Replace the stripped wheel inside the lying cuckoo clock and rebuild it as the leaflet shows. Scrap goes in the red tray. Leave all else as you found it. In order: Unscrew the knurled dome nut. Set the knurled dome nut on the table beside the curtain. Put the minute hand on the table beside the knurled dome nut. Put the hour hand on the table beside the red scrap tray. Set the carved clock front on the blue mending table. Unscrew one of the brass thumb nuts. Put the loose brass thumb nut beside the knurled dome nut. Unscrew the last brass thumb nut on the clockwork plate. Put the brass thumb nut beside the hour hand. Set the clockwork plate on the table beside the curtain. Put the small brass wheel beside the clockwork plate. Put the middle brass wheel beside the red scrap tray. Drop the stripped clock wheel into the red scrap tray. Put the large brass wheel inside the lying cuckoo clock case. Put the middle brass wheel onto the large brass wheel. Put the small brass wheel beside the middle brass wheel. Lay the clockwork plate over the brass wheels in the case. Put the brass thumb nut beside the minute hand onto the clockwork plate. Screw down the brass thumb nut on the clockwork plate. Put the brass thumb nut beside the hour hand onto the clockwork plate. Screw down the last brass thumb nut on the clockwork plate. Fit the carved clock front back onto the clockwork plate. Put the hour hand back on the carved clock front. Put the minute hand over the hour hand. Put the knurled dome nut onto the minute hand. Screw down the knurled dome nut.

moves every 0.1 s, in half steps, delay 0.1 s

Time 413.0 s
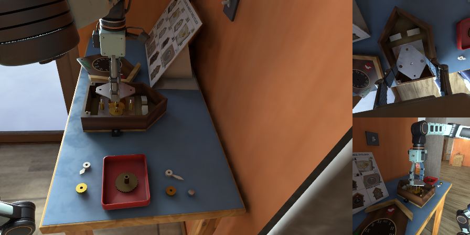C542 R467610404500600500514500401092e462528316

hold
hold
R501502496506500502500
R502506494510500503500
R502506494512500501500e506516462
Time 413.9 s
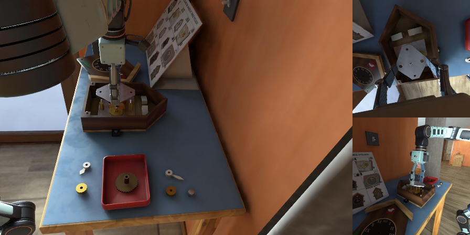C542 R467612403498599513514513402092e463531306

R499504504474500497500
R499504504476500496500
hold
hold
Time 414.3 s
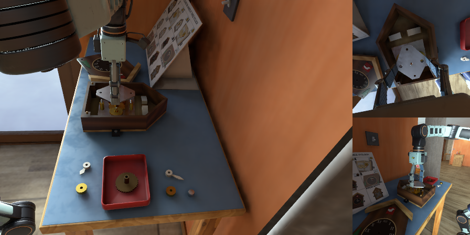C542 R467613404500600500514500401092e462529317

R500498500
R499500502
R499510502
R500522500
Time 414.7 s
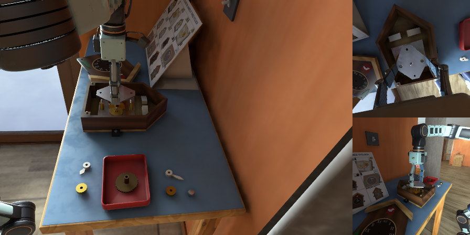C542 R467613404500600500514500401092e462529317

R500526500
R500522500e504518501
R500518500
R498514499
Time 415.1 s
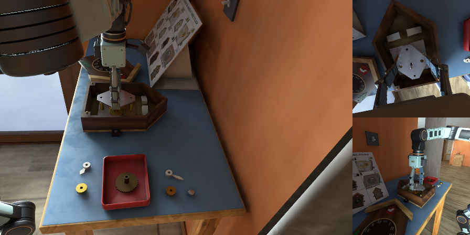C542 R467618404500600500514500401092e463533317

R498508499
R500502500
hold
hold
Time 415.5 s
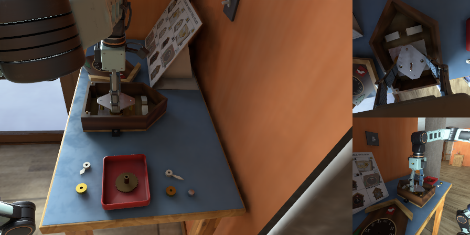C542 R467620404500600500514500401092e463533317

R500504500
R500510500
hold
hold
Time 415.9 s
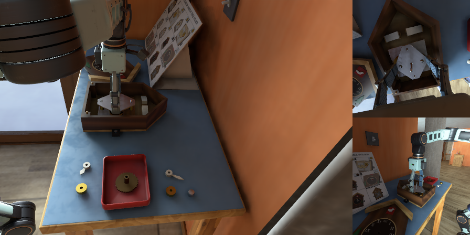C542 R467621404500600500514500401092e463534317

R500502500500500500514
R500502500500500500510
hold
hold
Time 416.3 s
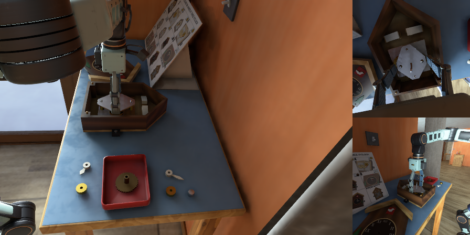C542 R467622404500600500514500401102e463534317

R500498500
R500484500
R500468500
R500450500
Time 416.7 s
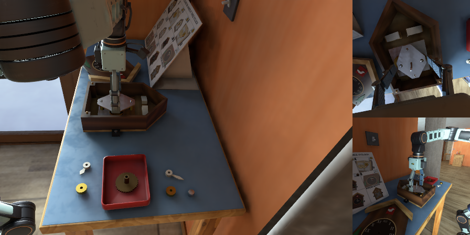C542 R467618404500600500514500401102e462532317

R498440499e495476495
R500434500
R503440497499500502496
R513446483500496500500
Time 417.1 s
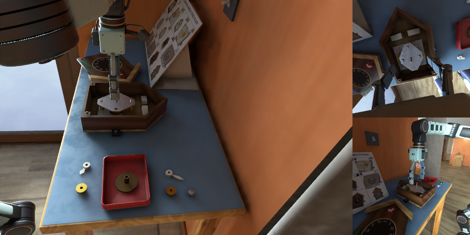C542 R467604404500600500514500401101e461525316

R522458462500494500487
R539476440500494500500e500496444
R552490421499492502487e500506428
R557500410498490501500e497506425
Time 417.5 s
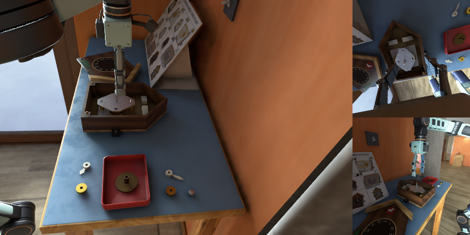C542 R474598394500600501519501402087e460523308

R557500410498492499487e493504426
R556500411500492500500e492506430
R558500412500492500486e489506433
R559500410498492499500e485504438
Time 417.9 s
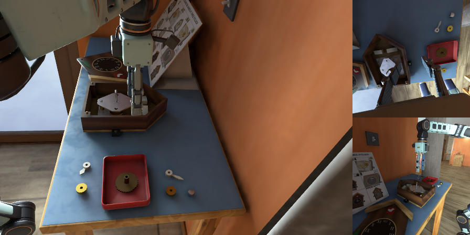C542 R488598371500600501526501403064e458524288

R557500410498492499487e486508445
R557500410500492500500e485510446
R559502410500492500487e486510453
R559500410498492499500e486508459
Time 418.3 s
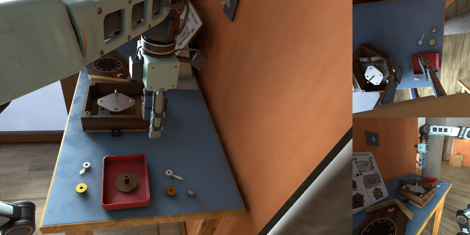C542 R501598351500600501532501405045e455527275

R556504413498492499489e487510463
R549522424500490500500e492520469
R541544438500490500500e496528476
R527566462498492499500e502536486
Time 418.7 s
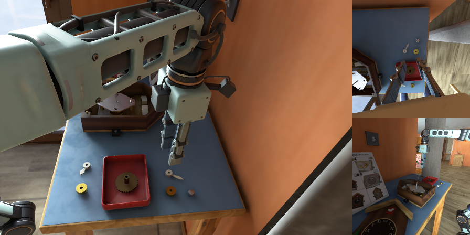C542 R511603334499600501539501408034e453531268

R510578484499494498500e504540491
R503570497499494498500e503532495
R501554498e504526499
R500540500
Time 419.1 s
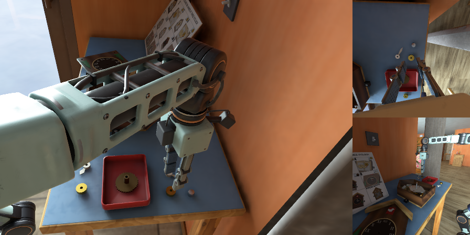C542 R513618332500600500543500410034e454539267

R500532500
hold
R499504502
R500500500
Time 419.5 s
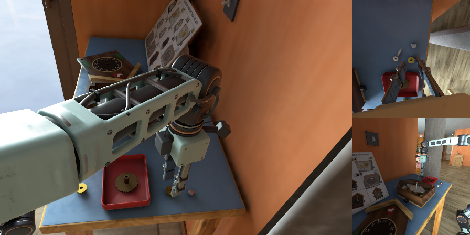C542 R513622332500600500543500410034e454540267

hold
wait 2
R500518500
R502534501
R502536501
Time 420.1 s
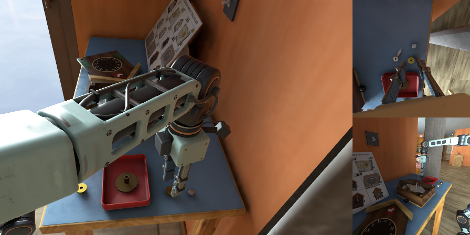C542 R513625332500600500543500410034e454542268

R500526500
R499514502
Re502510501
hold
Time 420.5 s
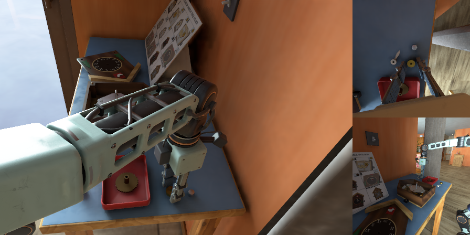C542 R513630332500600500543500410034e455544268

R501500498500500500466
hold
hold
hold
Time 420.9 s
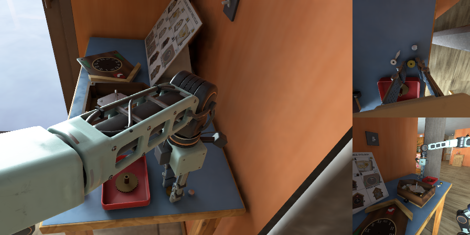C542 R513630332500600500543500410024e455545268

hold
hold
hold
hold
R500482500e497498497
